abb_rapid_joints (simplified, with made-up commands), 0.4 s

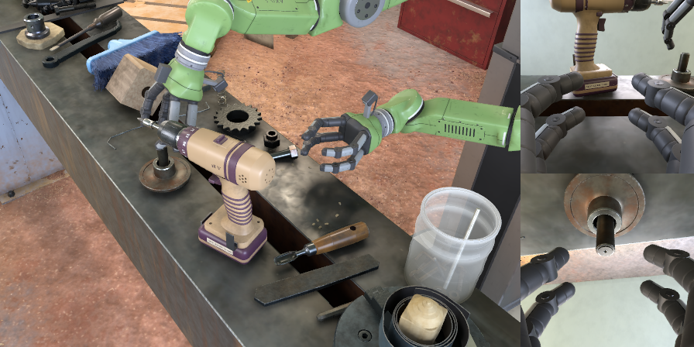R joints 1 27 42 35 153 90 63, 752 -209 1001, 47 -1 -88, 2 100 -1, 64, tips 18 -40 147, 18 40 147, -18 40 147, -18 -40 147. L joints -58 -14 23 74 -74 -76 -150, 500 -48 968, 99 10 3, 10 -99 -2, 41, tips 19 29 147, 18 -29 146, -18 -29 147, -18 29 147. Torso joints 775. Camera 994 608 1627, -37 -65 -66, -87 49 0
T_ROB_R: MoveAbsJ [0.7,27.0,42.1,35.2,152.7,90.5,63.4], v10, fine, tool0;
T_ROB_R: g_MoveTo 64.1;
T_ROB_R: Set_thumb [18.2,-40.4,146.6];
T_ROB_R: Set_index [18.4,39.7,146.9];
T_ROB_R: Set_middle [-18.4,39.6,146.9];
T_ROB_R: Set_ring [-18.4,-39.8,146.5];
T_ROB_L: MoveAbsJ [-58.3,-14.0,22.8,73.7,-74.4,-76.3,-150.0], v10, fine, tool0;
T_ROB_L: g_MoveTo 41.3;
T_ROB_L: Set_thumb [18.7,28.5,146.9];
T_ROB_L: Set_index [18.4,-28.8,146.4];
T_ROB_L: Set_middle [-18.4,-28.9,147.0];
T_ROB_L: Set_ring [-18.4,29.0,147.0];
Set_torso [774.6];

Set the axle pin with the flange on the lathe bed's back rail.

T_ROB_R: MoveAbsJ [0.8,16.2,54.4,42.2,147.8,102.1,58.3], v150, fine, tool0;
T_ROB_R: g_MoveTo 69.2;
T_ROB_R: Set_thumb [18.2,-43.0,146.6];
T_ROB_R: Set_index [18.4,42.8,146.9];
T_ROB_R: Set_middle [-18.4,43.0,146.8];
T_ROB_R: Set_ring [-18.4,-43.3,146.4];
T_ROB_L: MoveAbsJ [-58.2,-13.9,22.7,73.6,-74.4,-76.2,-150.1], v10, fine, tool0;
T_ROB_L: g_MoveTo 41.6;
T_ROB_L: Set_index [18.4,-29.0,146.2];
T_ROB_L: Set_middle [-18.4,-28.2,146.6];
T_ROB_L: Set_ring [-18.4,28.3,146.5];
